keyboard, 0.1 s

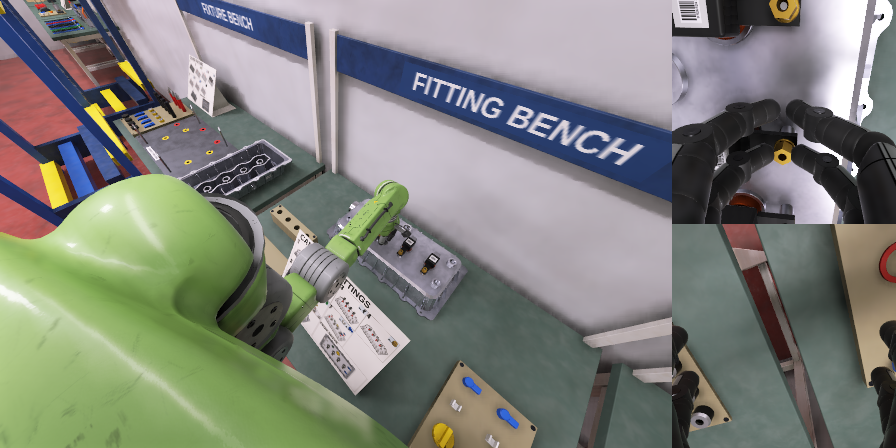R 460 640 -287, 0 100 0, -45 0 89, 126, tips 18 -74 147, 18 74 147, -18 74 147, -18 -74 147. L 179 707 468, 9 99 10, -72 13 -68, 3, tips 19 9 147, 18 -11 147, -18 -14 147, -18 13 147. Base. Head 38 53. Camera 807, 0 80 60, 100 0 0

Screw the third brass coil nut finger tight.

L> x3 index 0 1 0
